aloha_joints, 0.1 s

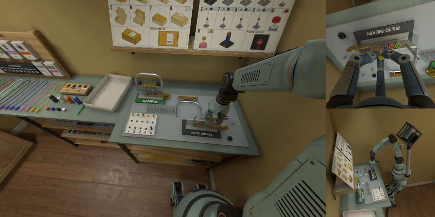R joints 2 8 118 1 46 -51, 389 -11 153, 0 1 -100, 66 75 1, 7, tips 0 -11 146, 11 6 146, -9 5 146. Torso joints 274. Base. Camera 47 217 665, 60 6 -80, 10 -100 0
[0.033, 0.139, 2.064, 0.019, 0.795, -0.897, 0.05, 0.000, -0.011, 0.146, 0.011, 0.006, 0.146, -0.009, 0.005, 0.146, 0.274, 0.000, 0.000, 0.000]

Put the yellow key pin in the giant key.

[0.037, 0.166, 2.071, 0.010, 0.756, -0.896, 0.00, 0.000, -0.001, 0.141, -0.002, -0.002, 0.138, 0.005, -0.003, 0.137, 0.274, 0.000, 0.000, 0.000]
